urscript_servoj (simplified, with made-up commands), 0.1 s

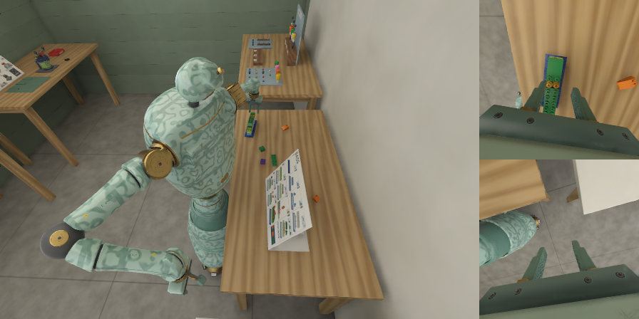R joints 37 95 -62 126 -126 74 166, 282 -432 178, 1 -1 -100, 48 -88 1, 50. L joints -48 20 79 91 92 -112 77, -80 653 127, 1 2 -100, 95 30 2, 49. Torso joints 393. Base. Camera 586 -487 1087, -39 54 -74, 83 55 -3
right: servoj([0.6385, 1.6649, -1.0872, 2.1970, -2.2012, 1.2959, 2.9045])
right: rq_move(139)
left: servoj([-0.8337, 0.3445, 1.3775, 1.5842, 1.5989, -1.9600, 1.3460])
left: rq_move(142)
set_torso([0.393])
set_base([0.000, 0.000, 0.0000])

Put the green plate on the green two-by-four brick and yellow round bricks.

right: servoj([0.6371, 1.6614, -1.0884, 2.1941, -2.2030, 1.2954, 2.9049])
left: servoj([-0.8262, 0.3489, 1.2951, 1.7476, 1.6202, -2.0127, 1.2946])
set_torso([0.394])
set_base([0.000, 0.000, 0.0002])
